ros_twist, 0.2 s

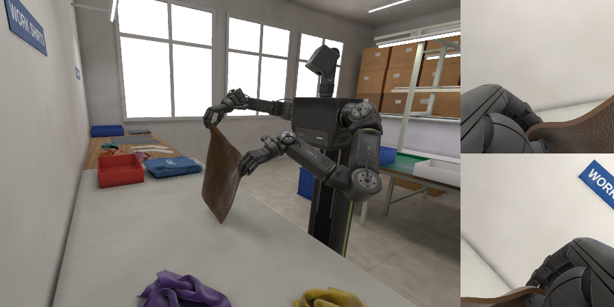R 591 -123 394, 40 9 -91, 90 17 40, 0, tips 14 37 101, 17 50 105, 4 49 104, -11 45 102, -23 47 92. L 556 74 261, 50 -33 -80, -85 -38 -38, 0, tips 14 -36 103, 18 -48 105, 4 -48 105, -10 -44 102, -23 -46 92. Base. Camera 981 732 514, -48 -84 -24, -87 49 3

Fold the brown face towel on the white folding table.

right_twist: {linear: {x: -0.009, y: -0.031, z: -0.048}, angular: {x: -0.01, y: 0.05, z: -0.08}}
right_gripper: {position: 0.000}
right_thumb: {thumb_x: 0.000, thumb_y: 0.000, thumb_z: 0.000}
right_index: {index_x: 0.000, index_y: 0.000, index_z: 0.000}
right_middle: {middle_x: 0.000, middle_y: 0.000, middle_z: 0.000}
right_ring: {ring_x: 0.000, ring_y: 0.000, ring_z: 0.000}
right_little: {little_x: 0.000, little_y: 0.000, little_z: 0.000}
left_twist: {linear: {x: 0.019, y: 0.023, z: 0.061}, angular: {x: 0.41, y: 0.05, z: -0.29}}
left_gripper: {position: 0.000}
left_thumb: {thumb_x: 0.000, thumb_y: 0.000, thumb_z: 0.000}
left_index: {index_x: 0.000, index_y: 0.000, index_z: 0.000}
left_middle: {middle_x: 0.000, middle_y: 0.000, middle_z: 0.000}
left_ring: {ring_x: 0.000, ring_y: 0.000, ring_z: 0.000}
left_little: {little_x: 0.000, little_y: 0.000, little_z: 0.000}
cmd_vel: {linear: {x: 0.000, y: 0.000}, angular: {z: 0.00}}
